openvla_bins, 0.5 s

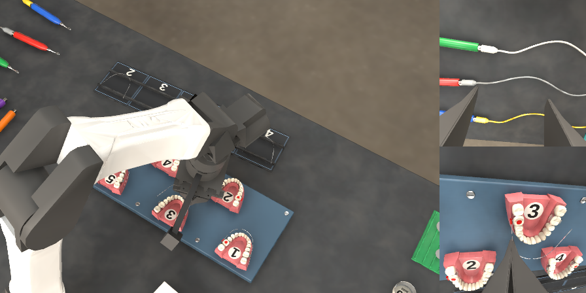R -47 92 992, -13 27 95, -96 -27 -5, 0. L -526 -309 1143, -4 55 83, -79 -53 31, 75. Camera 931, 4 -54 -84

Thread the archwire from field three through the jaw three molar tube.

125 134 125 121 124 125 0 128 128 128 128 128 128 255
